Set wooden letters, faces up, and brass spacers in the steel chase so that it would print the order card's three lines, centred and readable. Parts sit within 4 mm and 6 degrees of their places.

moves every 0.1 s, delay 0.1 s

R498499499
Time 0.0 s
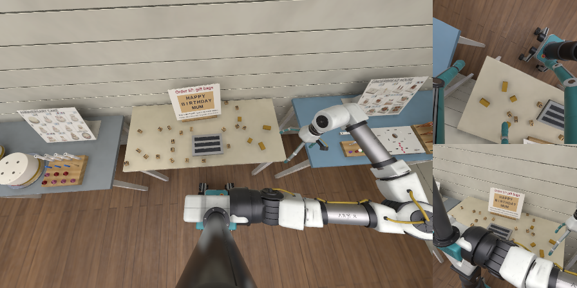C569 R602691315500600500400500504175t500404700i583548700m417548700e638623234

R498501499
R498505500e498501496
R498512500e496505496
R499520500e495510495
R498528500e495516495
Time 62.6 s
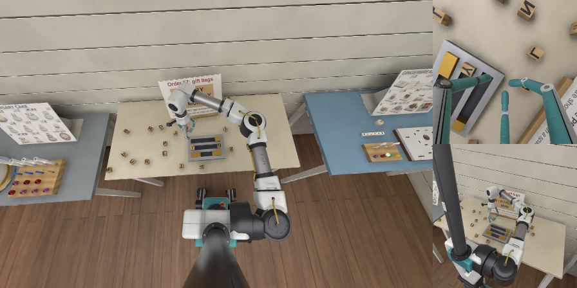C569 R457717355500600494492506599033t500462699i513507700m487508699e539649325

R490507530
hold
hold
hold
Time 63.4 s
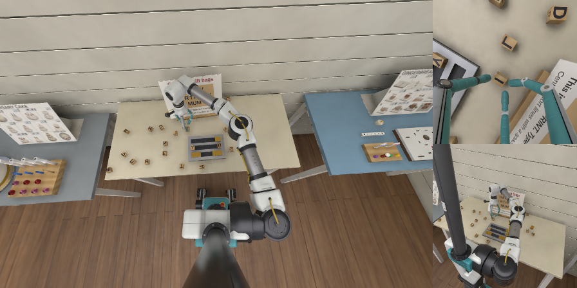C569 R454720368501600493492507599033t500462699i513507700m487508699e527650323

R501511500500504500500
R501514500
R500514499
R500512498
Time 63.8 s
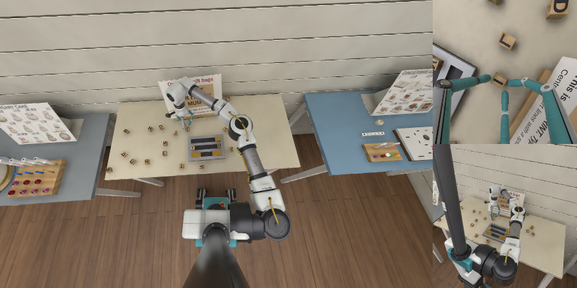C569 R454723368501600493495507600033t500462699i513507700m487508699e528652323

hold
hold
R499501499
hold
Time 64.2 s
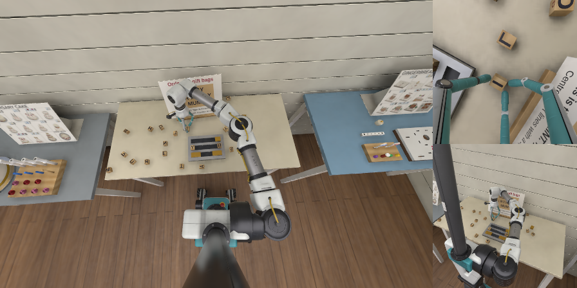C569 R454725368501600493495507600033t500462699i513507700m487508699e528653323

hold
hold
Rt500503500i498499500m502499500
hold
Rt500503500i497498500
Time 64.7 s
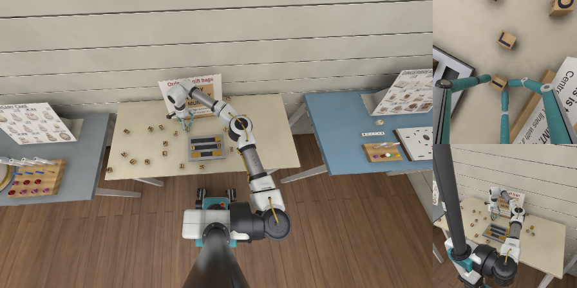C569 R454726368501600493495507600030t500463699i512507700m488507699e528653323

Rt500503500i497498500m502499500
Rt500503501i497498500m502499501
Ri497498500
R500499499t500504500i497497499m502498500
Rt500506499i496496499m502497500
Ri496495498
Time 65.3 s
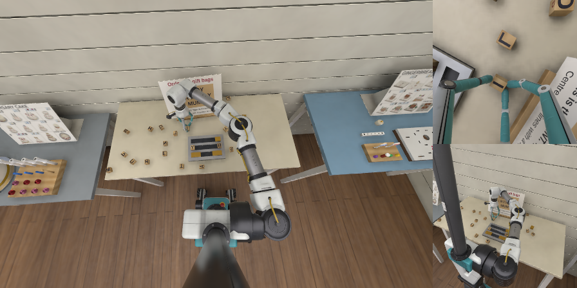C569 R454726368501600493495507600024t500466700i508506700m491506700e528653323

Rt500506499m502496500
Ri496494498
hold
hold
R499484499
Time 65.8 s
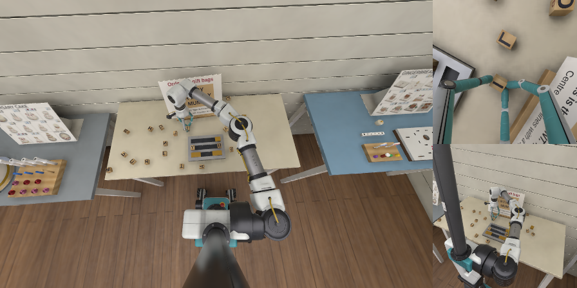C569 R454726368501600493495507600022t500466700i507505700m491505701e528653323

R501471497
R510465491501500500500
R524471481502500500500
R543480469503500500500
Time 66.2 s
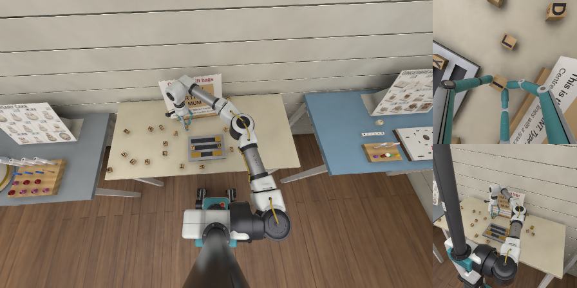C569 R457717366501600494495506600022t500466700i507505700m491505701e533649324

R559486459503500500500
R569491451504500500500
R573495448503500500500
R574500447503500499500
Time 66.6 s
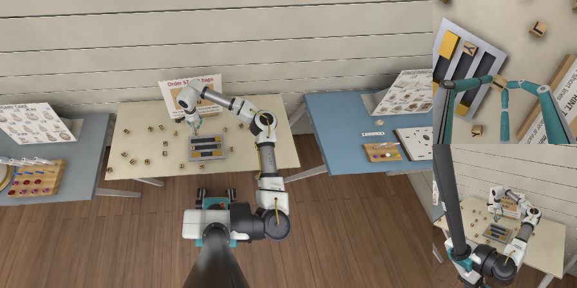C569 R475714353500600499495501600022t500466700i507505700m491505701e559647325

R572504448503500499500
R562506454503500499500
R548506463
R529504477
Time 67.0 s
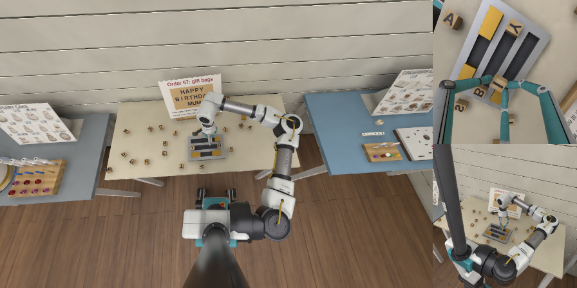C569 R493715340500600503495497600022t500466700i507505700m491505701e578647321

R514502488
hold
hold
hold
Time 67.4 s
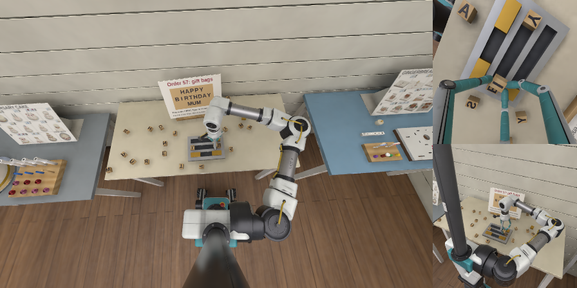C569 R499716335501600503495497600022t500466700i507505700m491505701e585648318

hold
R499506498501499499500
R499512498503498498500
R499515497
R499512498
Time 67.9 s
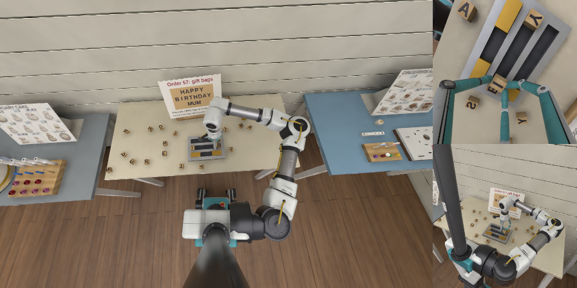C569 R499718335502600504494496600022t500466700i507505700m491505701e585649319

R499508498
R499504498
R499502497
R499501497
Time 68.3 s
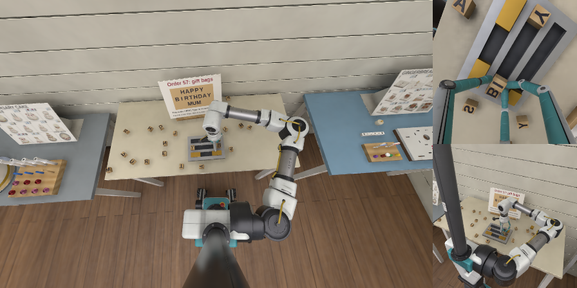C569 R499721335503600505493495600022t500466700i507505700m491505701e585650319

R500502498498500500500
R500504501495500500500
R501505502493500500500
R500505503492500500500
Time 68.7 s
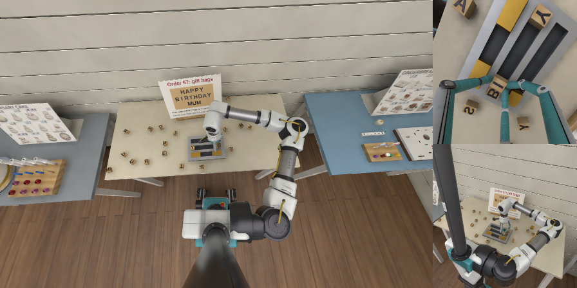C569 R499722335503600503493497600022t500466700i507505700m491505701e585651319

hold
hold
hold
hold
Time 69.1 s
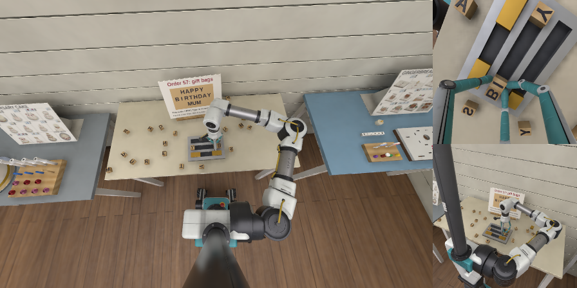C569 R499724335502600497493503600022t500466700i507505700m491505701e584652319

Rt500497500i502501500m498501500
Rt500496500
Rt500495500
Rt500498500i502501499m498501499
Rt500501500i502501499m497501499
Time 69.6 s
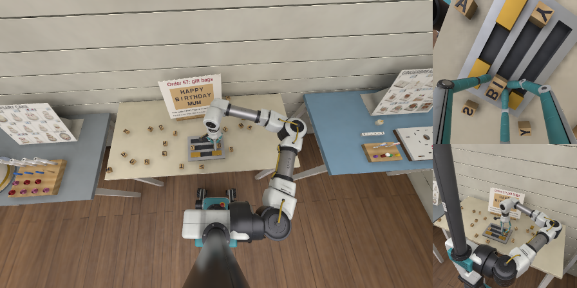C569 R499724335502600497493503600028t500461700i509506700m490506701e584652319

Ri503501500m497501500
Rt500502500i503502501
Rt500500499i503501501
Ri502500500
Rm500500499
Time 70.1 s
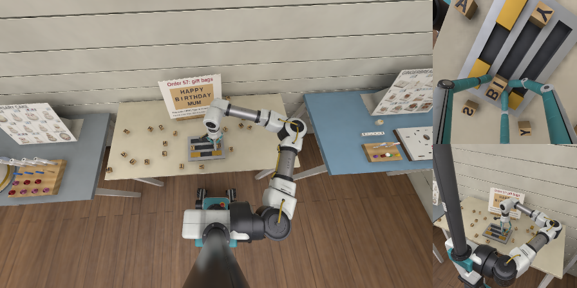C569 R499724335502600497493503600032t500463699i513508700m487507701e584652319

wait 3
R500489499
R501480500500501499500
R508478507500507500500
R518484516501516500500
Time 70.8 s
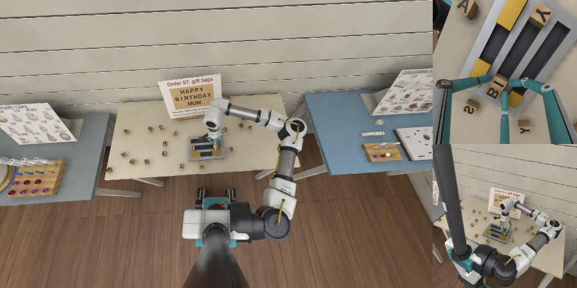C569 R500720335502600497494503600032t500463699i513508700m487507700e585650319

R533490530501529501500
R545492540501539501500e535495484
R552492547501546501500
R555493550501548501500
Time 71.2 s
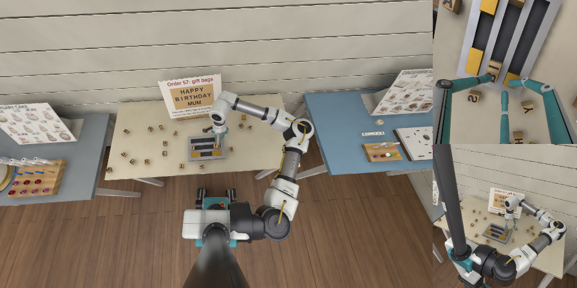C569 R508717343501600497518503598032t500463699i513508700m487507700e591649316

R556496551501549501500
R557498551501550501500
R557501551501550502500
R557503551500550502500
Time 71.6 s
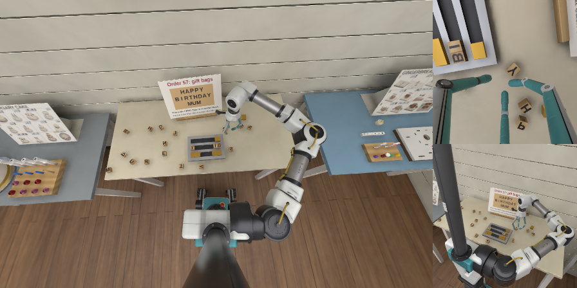C569 R528716360498600498571503570032t500463699i513508700m487507700e602649309

R557505551500549502500
R555506550499548502500
R548506543500542501500
R538505533500533501500
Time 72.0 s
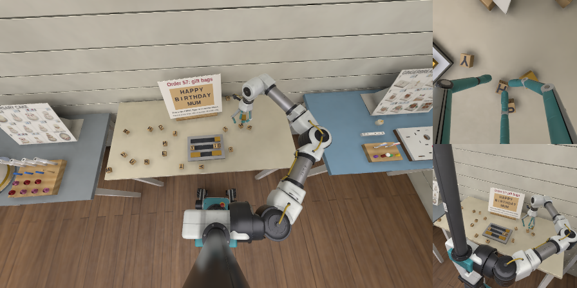C569 R546718376494600499597506524032t500463699i513508700m487507700e605651307

R523503520500521500500
hold
hold
hold
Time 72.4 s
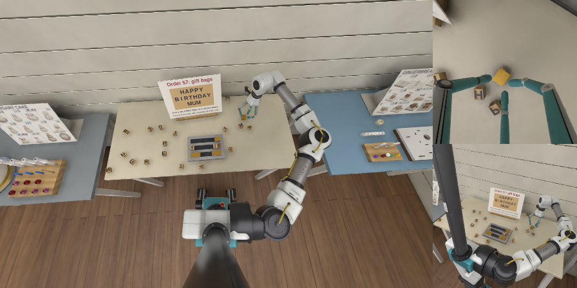C569 R554719383493600500600507500032t500463699i513508700m487507700e605651307

hold
R499502500501503500500
R498506502500505500500
R498513502500505500500
